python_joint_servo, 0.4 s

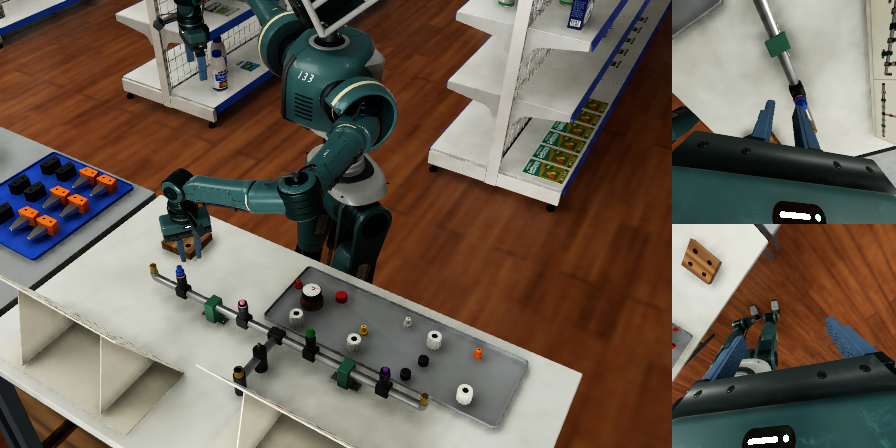R joints -11 113 36 128 -57 94 -131, 300 -297 1226, -1 0 -100, 0 -100 0, 110. L joints 88 42 -99 92 -92 79 -44, 497 202 1003, 0 -1 -100, 100 -8 0, 26. Torso joints 504. Base. Camera 721 1441 2127, -34 -68 -65, -90 44 1
right.servo_j([-0.193, 1.973, 0.631, 2.237, -1.002, 1.635, -2.290])
right.gripper.move(0.110)
left.servo_j([1.538, 0.726, -1.736, 1.609, -1.600, 1.378, -0.765])
left.gripper.move(0.026)
torso.move(0.504)
base.move(0.000, 0.000, 0.000)

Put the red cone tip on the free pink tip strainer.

left.servo_j([1.494, 0.962, -1.775, 1.987, -1.717, 1.341, -0.399])
